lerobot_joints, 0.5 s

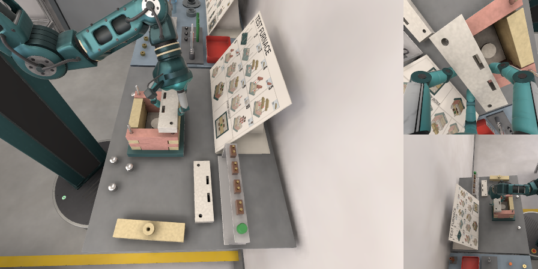R joints -50 15 98 -39 -99 -117, 386 255 152, -1 -1 -100, -91 41 1, 59, tips 0 -34 151, 40 23 152, -29 17 151. Torso joints 778. Base. Camera 653 -37 605, -26 47 -85, 83 56 5
{"j1.pos": -49.6, "j2.pos": 15.2, "j3.pos": 98.1, "j4.pos": -38.7, "j5.pos": -98.9, "j6.pos": -117.4, "grip.pos": 40, "thumb_x.pos": 0.0, "thumb_y.pos": -33.8, "thumb_z.pos": 150.6, "index_x.pos": 39.8, "index_y.pos": 23.0, "index_z.pos": 152.2, "middle_x.pos": -28.7, "middle_y.pos": 16.6, "middle_z.pos": 150.8, "t1.pos": 777.6, "forward.pos": 0.0, "left.pos": 0.0, "turn_left.pos": 0.0}

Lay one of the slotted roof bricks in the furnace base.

{"j1.pos": -49.6, "j2.pos": 14.3, "j3.pos": 94.3, "j4.pos": -38.3, "j5.pos": -95.2, "j6.pos": -114.4, "grip.pos": 30, "thumb_x.pos": 0.0, "thumb_y.pos": -26.6, "thumb_z.pos": 148.0, "index_x.pos": 20.0, "index_y.pos": 11.5, "index_z.pos": 147.1, "middle_x.pos": -16.1, "middle_y.pos": 9.1, "middle_z.pos": 146.2, "t1.pos": 777.7, "forward.pos": -0.1, "left.pos": 0.0, "turn_left.pos": 0.0}
